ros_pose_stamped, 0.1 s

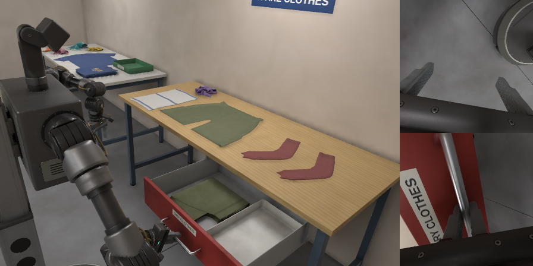R 390 -312 48, 90 0 -43, -43 -1 -90, 14. L 357 401 188, 0 0 -100, -84 -55 0, 110. Base. Camera -121 -1073 968, 56 70 -44, 79 -61 4
right_pose: {position: {x: 0.3899, y: -0.3123, z: 0.0482}, orientation: {x: -0.600, y: 0.595, z: -0.381, w: 0.375}}
right_gripper: {position: 0.0137}
left_pose: {position: {x: 0.3569, y: 0.4013, z: 0.1883}, orientation: {x: -0.879, y: 0.476, z: -0.001, w: 0.002}}
left_gripper: {position: 0.1100}
base: {forward: 0.0000, left: 0.0000, turn_left: 0.000}

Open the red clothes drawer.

right_pose: {position: {x: 0.3751, y: -0.3074, z: 0.0472}, orientation: {x: -0.602, y: 0.596, z: -0.376, w: 0.376}}
right_gripper: {position: 0.0001}
left_pose: {position: {x: 0.3568, y: 0.4020, z: 0.1881}, orientation: {x: -0.879, y: 0.477, z: -0.002, w: 0.002}}
base: {forward: -0.0001, left: 0.0000, turn_left: 0.000}
